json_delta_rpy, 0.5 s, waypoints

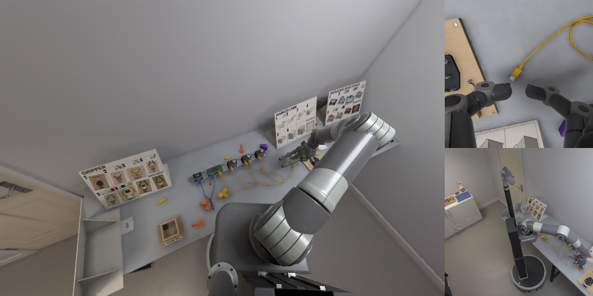R 558 -355 94, 0 0 -100, -18 98 0, 19, tips 0 -22 158, 30 124 157, 0 20 160, -30 122 159. Base. Camera 11 159 1044, 56 2 -83, 4 -100 0

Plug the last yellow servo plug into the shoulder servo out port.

{"arm": {"position": {"x": -6.4, "y": 4.8, "z": -62.7}, "rotation": {"roll": -0.2, "pitch": -0.4, "yaw": -32.3}, "thumb": {"thumb_x": 0.0, "thumb_y": 0.3, "thumb_z": -0.1}, "index": {"index_x": 0.0, "index_y": 0.1, "index_z": -0.1}, "middle": {"middle_x": 0.0, "middle_y": -0.1, "middle_z": 0.1}, "ring": {"ring_x": 0.0, "ring_y": 2.9, "ring_z": -2.6}}, "base": {"forward": 0.2, "left": 0.0, "turn_left": 0.0}}
